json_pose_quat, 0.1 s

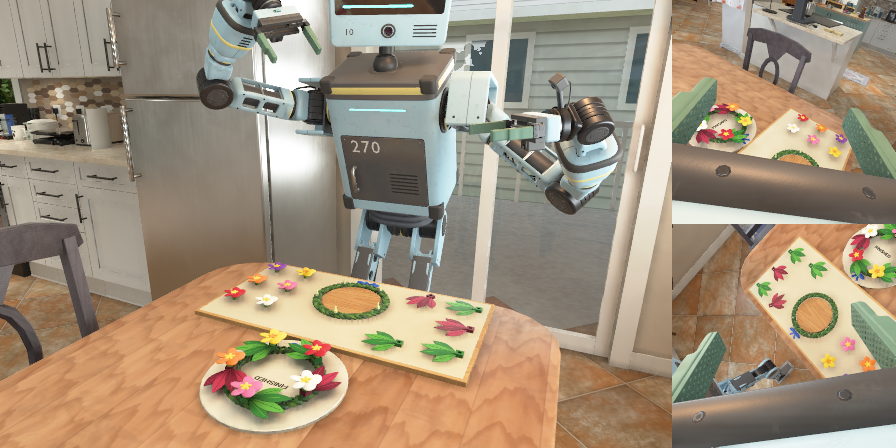R 422 -100 1329, 22 64 -73, 85 -50 -18, 110. L 466 352 1167, 49 -86 -9, -87 -50 0, 110. Base. Camera 1418 502 1264, -85 -43 -29, -45 90 -1
{"right": {"position": [0.422, -0.100, 1.329], "rotation": [0.250, -0.822, -0.435, -0.269], "gripper": 0.110}, "left": {"position": [0.466, 0.352, 1.167], "rotation": [0.338, 0.637, -0.371, 0.584], "gripper": 0.110}, "base": [0.000, 0.000, 0.000]}

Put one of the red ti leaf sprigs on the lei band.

{"left": {"position": [0.471, 0.340, 1.157], "rotation": [0.341, 0.654, -0.374, 0.563]}}
